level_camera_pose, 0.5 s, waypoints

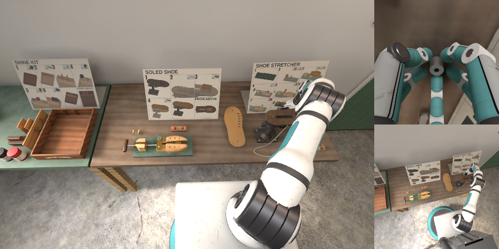R 587 896 613, 0 100 0, 64 0 76, 29, tips 0 -23 147, 21 -7 147, 13 18 147, -13 18 147, -21 -7 147. Base. Camera 917, 0 84 54, 100 0 0
R647724403500600500564500576029t500500500i500500500m500500500r500500500l500500500 B500500500

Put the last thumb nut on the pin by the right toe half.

R647724403500600500564500576002t500511500i492503500m495494500r506492500l509503500
